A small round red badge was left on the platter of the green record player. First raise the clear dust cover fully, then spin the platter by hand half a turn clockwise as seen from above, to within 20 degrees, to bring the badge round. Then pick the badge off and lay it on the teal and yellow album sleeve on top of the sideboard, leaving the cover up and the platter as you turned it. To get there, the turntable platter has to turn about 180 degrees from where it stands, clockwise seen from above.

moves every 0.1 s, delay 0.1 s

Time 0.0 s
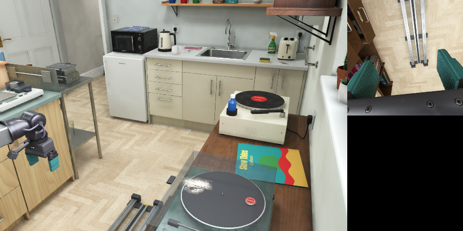C525 R375657473500600500407500537094e362609452

hold
R505500495499500499500
R514500486499500497500
R525500475498500494500
R535499465496501492500
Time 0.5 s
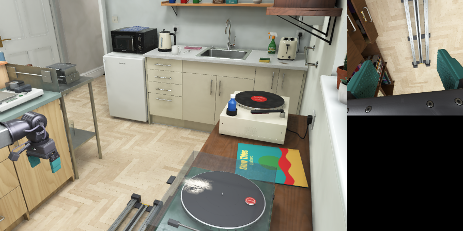C525 R381657467505600498407505537094e365609447

R540498459495501490500
R543497456495501489500
R544496455495501489500
R544496455495501489500
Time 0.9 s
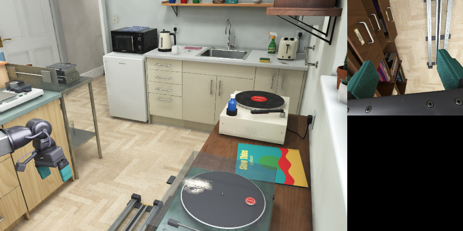C525 R397657452517598492409519537094e371609438

R545495455495501489500
R545494455495501489500
R544493456495501489500
R544492455495501489500
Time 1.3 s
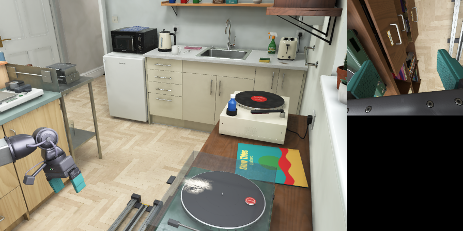C525 R416654433532594486414535537094e381609425

R544491456495501489500
R544490456495501489500
R543490456495501489500
R542490458495500489500
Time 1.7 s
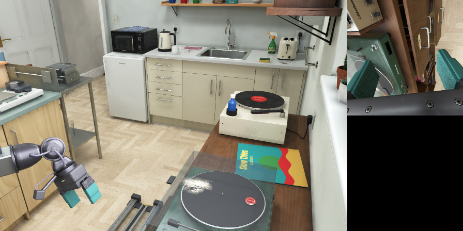C525 R438650412547586479422551535094e393609409

R534491466496500491500
R525493475497501493500
R515495485498501495500
hold
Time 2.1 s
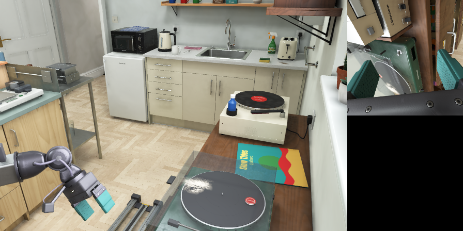C525 R449648401555580476427560533094e399609403

R501499499
hold
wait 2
B501500500
B507500500
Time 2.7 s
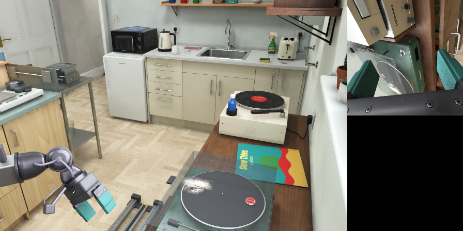C525 R449647400556579475428561533094e400609402

B518500500
B531500500
B542500500
B552500500
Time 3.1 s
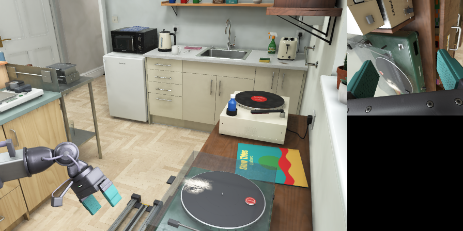C525 R454647411556579475428561533094e404609413

B558500500
B561499500
B563499500
B563500500
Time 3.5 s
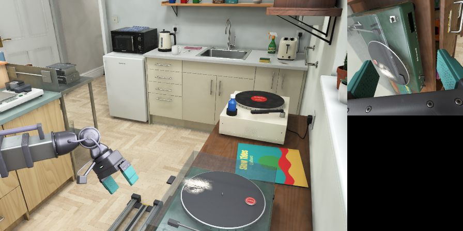C525 R464647436556579475428561533094e414609438

B560500500
B555500500
B546500500
B536500500
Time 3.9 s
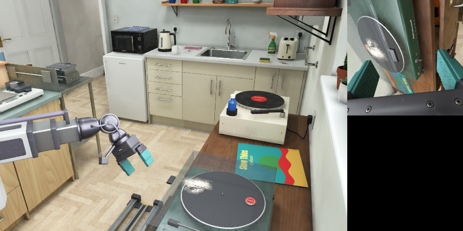C525 R473648459556579475428561533094e423609461

B525500500
B513500500
hold
hold
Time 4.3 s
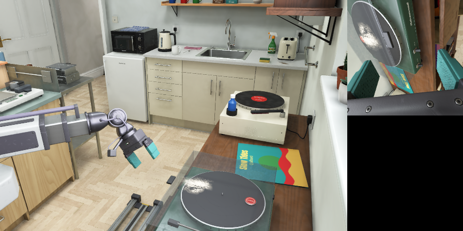C525 R476647466556579475428561533094e426609467

hold
hold
hold
hold
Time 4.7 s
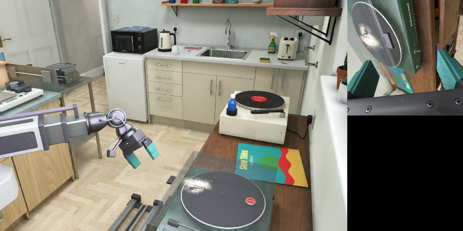C525 R476647465556579475428561533094e426609467

hold
R500504500e500504500
R500511500e500511500
R500518500e500518500
R500524500e502521500
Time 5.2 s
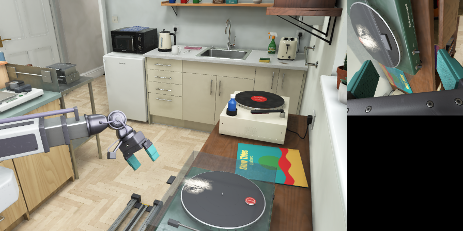C525 R476652465556579475428561533094e426613467

R500529500e503522499
R500529500e503522499
R500527500e501522500
R500527500e500522500
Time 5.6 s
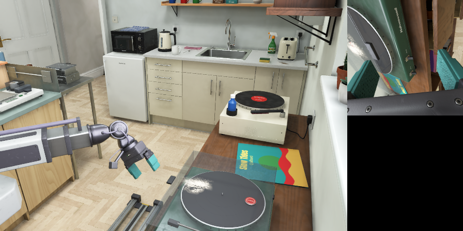C525 R476661465554580476427560533094e426621467

R500526500e500522500
R500526500e500522500
R500526500e500522500
R500523500e499522501
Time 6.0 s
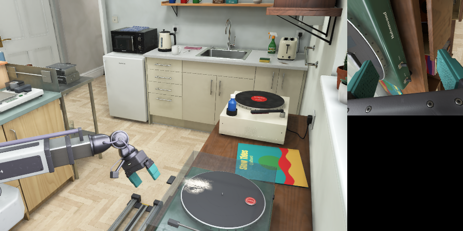C525 R476671465555580476427560533094e426631467

R500517500e498519501
hold
R500501500
hold
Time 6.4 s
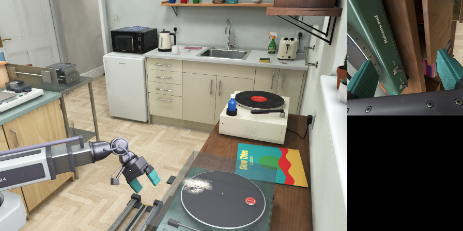C525 R476677465556579475428561533094e426638467

hold
hold
R509501495
R518500491
R523500488
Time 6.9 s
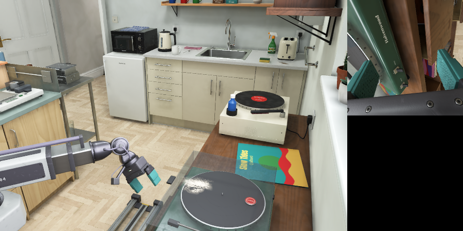C525 R478677464556579475428561533094e429638466

R523498487499500498500
R519494490497500494500
R515488492496501490500
R512482493494501487500
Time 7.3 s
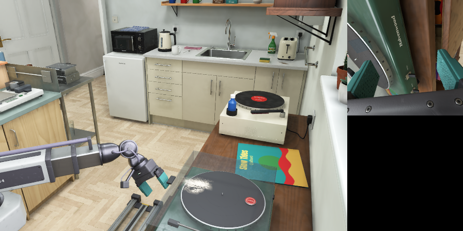C525 R486676460559577474430564531094e434638464

R511478494492500484500
R513474493492501482500
R514472492492501481500
R515469491492501481500
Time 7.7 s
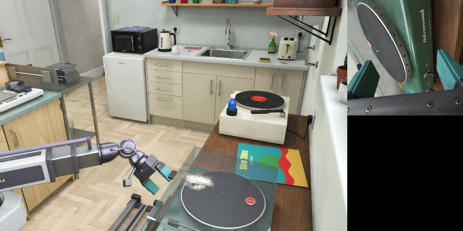C525 R492668457573560467445580525094e433638464

R516468490492501482500
R517467489492501482500
R519467488492501481500
R520466487492502481500
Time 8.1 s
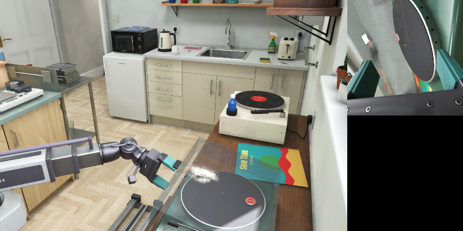C525 R501654453586532460470595513093e436638463

R521466486492502481500
R522465485493502482500
R524464485493502481500
R526464484492502481500
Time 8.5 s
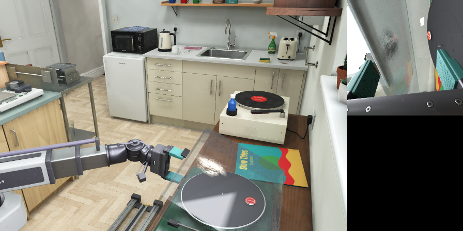C525 R510642449590508457492600503093e442638462

R527464483492502481500
R529465482492502481500
R531465482492502481500
R532466481493502481500
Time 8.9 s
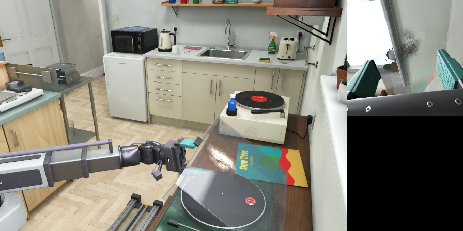C525 R523629443588481457517598490093e455638457

R532468482493501481500
R525469485493501482500
R518470488493501481500
R515472491493500482500
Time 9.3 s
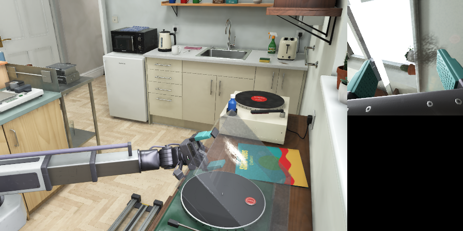C525 R537614437578451462544587477094e475638450

R518475490493500483500
R522477488493501483500
R527481486493501485500
R538485482494501488500
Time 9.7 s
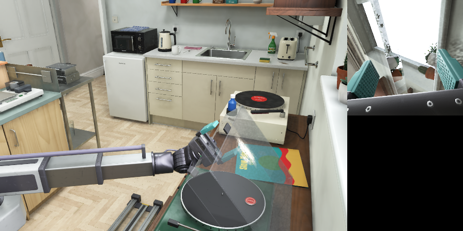C525 R543603434564429469563571469094e490638445

R546489479496501491500
R547493478498502494500
R544496479499502496500
R535499483
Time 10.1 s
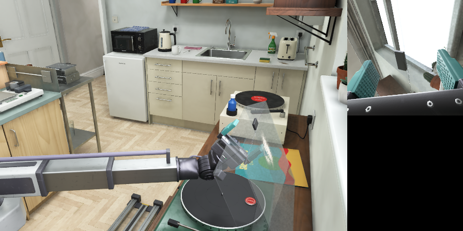C525 R558600428555421473571562466094e507638439

R525500487
R519501489
R515501491500501501500
R505503495501501502500
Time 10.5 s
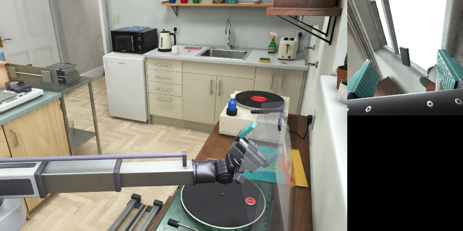C525 R569599424554420473572560465094e518638435

R495505500502502503500
R491505502502502503500
R489503504501501503500
R492502503
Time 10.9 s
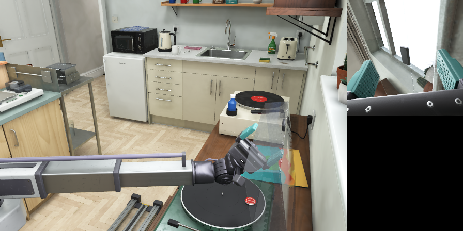C525 R568601423557423471569564466094e515638436

hold
hold
hold
R493508503503500506466
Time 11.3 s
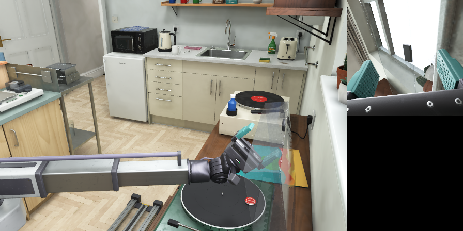C525 R566601424558424471568565466094e513638437

R487517506505501513500
R485524508505502519500
R489530508503503523500
R493532507499503525500
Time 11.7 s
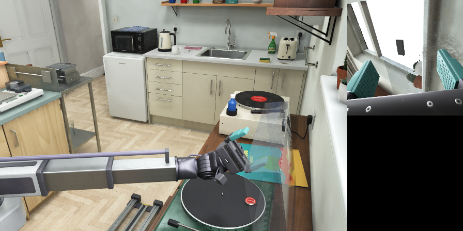C525 R561610427575444465547582468094e500638442

R496532507495502526500
R497532506493500526500
R498533506492499525500
R498533505491499525500
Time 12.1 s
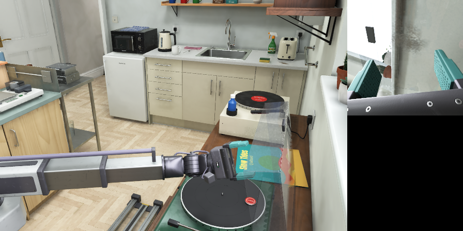C525 R559624430590471468514590459077e490638443

R498534505490498525500
R498534505489496524500
R498533505489494524500
R498533505488493523500
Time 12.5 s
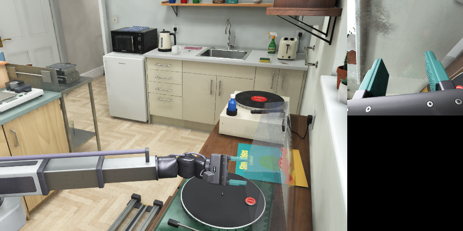C525 R558638432597500475486582444060e486638441

R498533505488493523500
R498533506488492522500
R498532506488490522500
R498531506487489521500
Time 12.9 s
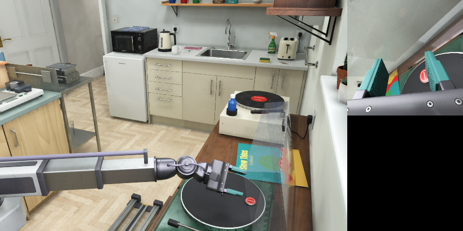C525 R557651434595527484470562428060e486638439

R498529505488488520500
R499524504490490517500
R499517503493492512500
R499510502496495507500
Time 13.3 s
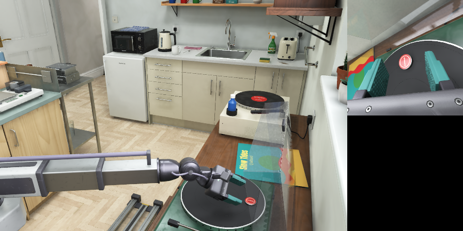C525 R557661436588547492469543415060e489638438

hold
hold
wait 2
R503508501501500505500
R505515501501500510500
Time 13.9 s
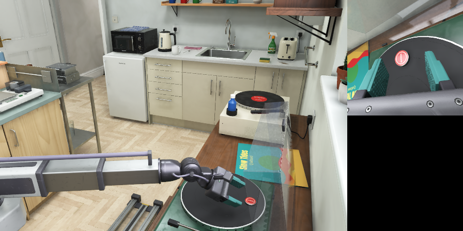C525 R557662436586550492469541414060e491638438

R506516501501500511500
R502512500501500509500
R491507498
R480503496500500502500
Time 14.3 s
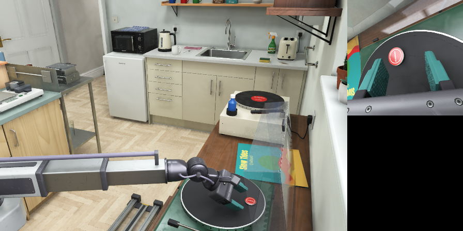C525 R558668436578562493463537415060e494638437

R469501498
R463501502
R461501510
R463501518
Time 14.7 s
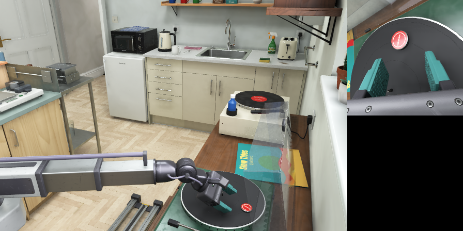C525 R547668435578562493463536414060e484638437

R468501525
R474501531
R481501536
R489501539
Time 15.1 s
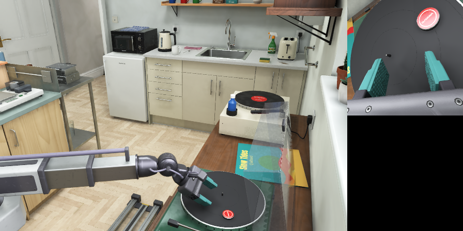C525 R531668446578563492463536414060e467638448

R498501542
R506501542
R515501540
R522501537
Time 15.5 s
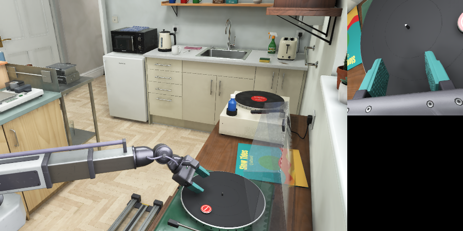C525 R529668463577563491462535414060e468638463

R526501529
R527501522
R524501514
R520501509
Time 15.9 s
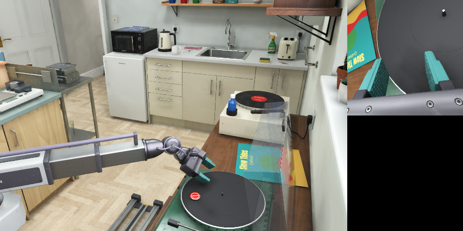C525 R537668475577563492462535414060e477638472

R516501505
R513499503
R507493501501500493500
R501485498499499488500
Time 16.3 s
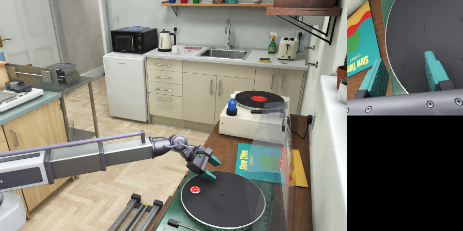C525 R542668478578562492462536415060e480638474

R490483493495496489500
R481488486490493494500
R477496480486491498500
R474500478485490502500
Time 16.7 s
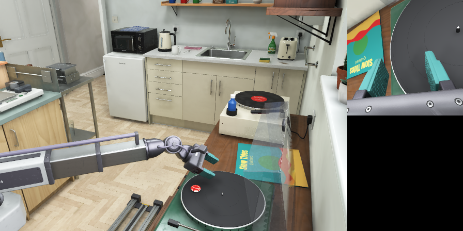C525 R537663473585551492473531409060e470638468

R474502477485490503500
R475502477485491503500
R478503480486492503500
R483503484489494503500
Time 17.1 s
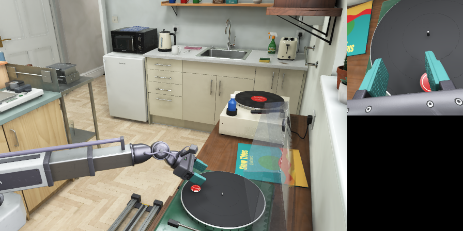C525 R526664463585553492486508401060e460638459

R491502491494496502500
R497501497
hold
hold
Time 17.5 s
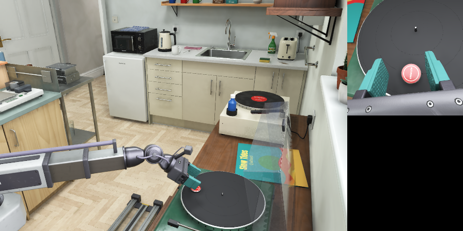C525 R523664460584554493491500400060e458638457

R501506498500500504500
R502511496501500508500
R503512496501500508500
R502511498501500508500
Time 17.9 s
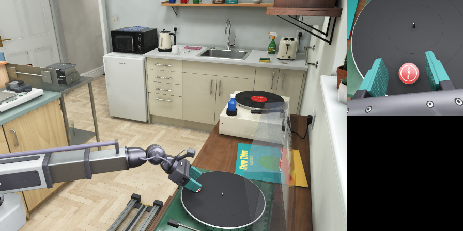C525 R523668458579561493491500400060e461638456

R501509499501501507500
R501507500501500505500
R500504500
R500502500500500501500
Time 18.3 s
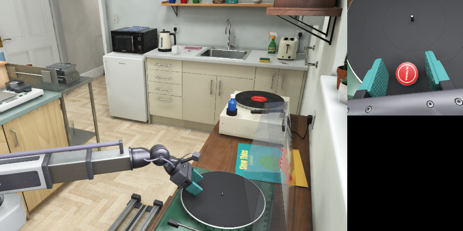C525 R524671458574567494491500400060e463638456

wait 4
R500500500500500500473
hold
hold
hold
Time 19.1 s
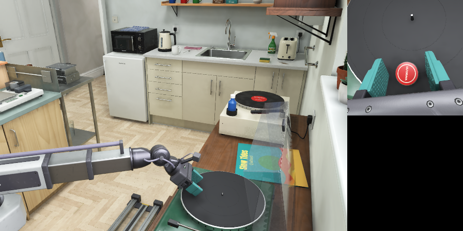C525 R524671458574567493491500400060e464638456

hold
hold
hold
hold
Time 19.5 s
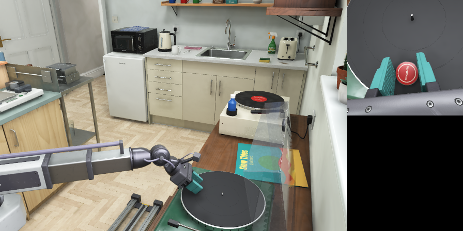C525 R524671458574567493491500400036e464638456

R502495500499500497500
R505488500499500491496
R513483501499500487500
R525483502499500487500
